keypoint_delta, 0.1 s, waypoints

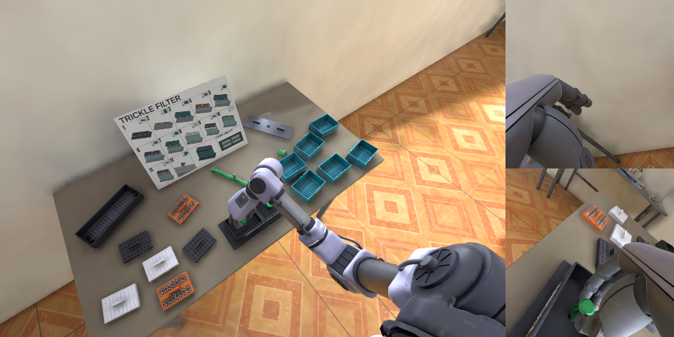R -32 750 269, -1 100 0, -81 0 -58, 13, tips 15 32 124, 22 61 125, 5 59 125, -12 44 56, -28 40 51. L -530 507 -125, -36 93 5, 83 34 -45, 96, tips 15 12 123, 26 -105 124, 5 -106 125, -16 -106 122, -40 -102 103. Base. Head -46 57. Camera 1577, 0 84 54, 100 0 0

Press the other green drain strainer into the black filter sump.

R500499500489500492510501508t503523492i499487495m500489494r500500500l500500500 L498500500503499498503501501 B500500500 E502500
